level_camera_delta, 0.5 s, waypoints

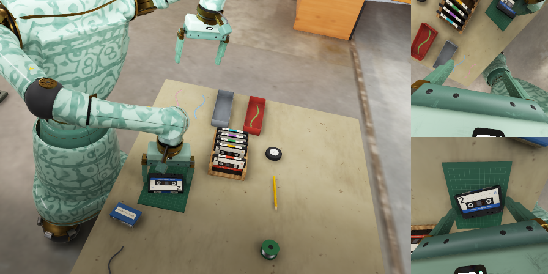R -13 824 714, -1 100 1, -100 -1 -6, 110. L 46 572 945, -11 99 -4, -95 -12 -27, 110. Camera 854, 8 67 73, 99 -12 0

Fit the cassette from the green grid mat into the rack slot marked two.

R500513499500500499500 L500500500
